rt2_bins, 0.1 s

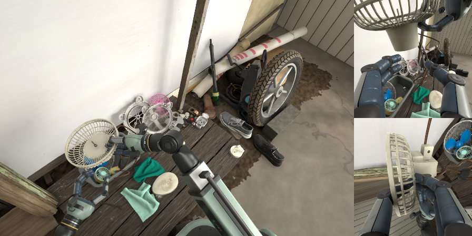R 639 -33 614, 70 55 -46, -35 -30 -89, 0, tips 0 -5 145, 12 8 146, -12 8 146. L 611 56 521, 46 -89 0, -89 -46 0, 48, tips 0 33 145, 12 -32 147, -12 -32 147. Camera 250 83 1340, 36 -43 -82, -68 -72 8

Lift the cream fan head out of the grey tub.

0 128 128 128 128 128 128 255 128 128 128 128 128 128 128 128 128 128 126 127 123 128 130 177 128 126 128 128 130 128 128 130 128
